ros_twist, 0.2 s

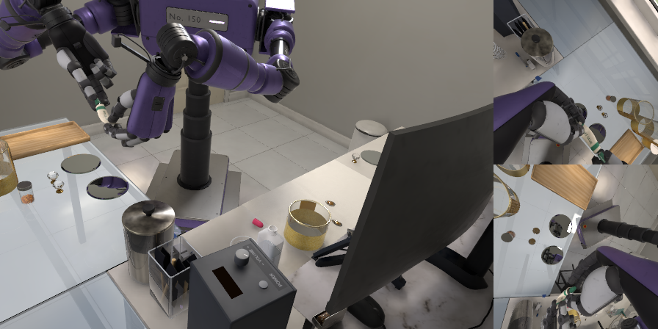R 735 -225 317, 64 60 -48, -64 7 -76, 28, tips 26 55 217, 42 109 219, 11 109 219, -17 70 115, -37 69 104. L 817 -140 281, -51 -69 -51, -54 -20 82, 0, tips 26 -69 217, 42 -93 219, 11 -93 219, -18 -75 98, -39 -73 89. Camera 1797 235 806, -85 3 -53, -4 99 11

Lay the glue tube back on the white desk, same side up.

right_twist: {linear: {x: -0.003, y: -0.004, z: 0.001}, angular: {x: 1.15, y: 1.03, z: -0.85}}
right_gripper: {position: 0.029}
right_thumb: {thumb_x: 0.000, thumb_y: 0.000, thumb_z: 0.000}
right_index: {index_x: 0.000, index_y: 0.000, index_z: 0.000}
right_middle: {middle_x: 0.000, middle_y: 0.000, middle_z: 0.000}
right_ring: {ring_x: 0.000, ring_y: 0.000, ring_z: 0.000}
right_little: {little_x: 0.000, little_y: 0.000, little_z: 0.000}
left_twist: {linear: {x: 0.000, y: 0.000, z: 0.000}, angular: {x: 0.00, y: 0.00, z: 0.00}}
left_gripper: {position: 0.000}
left_thumb: {thumb_x: 0.000, thumb_y: 0.000, thumb_z: 0.000}
left_index: {index_x: 0.000, index_y: 0.000, index_z: 0.000}
left_middle: {middle_x: 0.000, middle_y: 0.000, middle_z: 0.000}
left_ring: {ring_x: 0.000, ring_y: 0.000, ring_z: 0.000}
left_little: {little_x: 0.000, little_y: 0.000, little_z: 0.000}
